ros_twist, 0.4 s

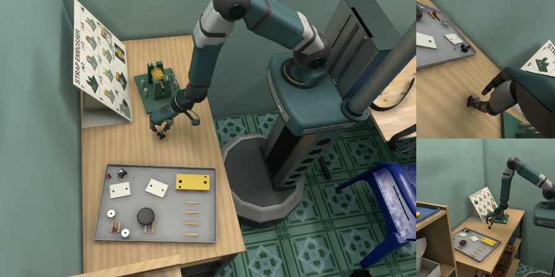R 545 -6 50, 9 -2 -100, 100 -3 9, 9, tips 15 30 124, 15 64 126, 7 43 74. Base. Camera 580 617 1083, -17 -46 -87, -97 21 8

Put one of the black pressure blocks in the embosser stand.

twist: {linear: {x: 0.003, y: -0.009, z: 0.004}, angular: {x: 0.41, y: 0.00, z: -0.51}}
gripper: {position: 0.009}
thumb: {thumb_x: 0.000, thumb_y: 0.000, thumb_z: 0.000}
index: {index_x: 0.000, index_y: 0.000, index_z: 0.000}
middle: {middle_x: 0.000, middle_y: 0.000, middle_z: 0.000}
cmd_vel: {linear: {x: 0.000, y: 0.000}, angular: {z: 0.000}}
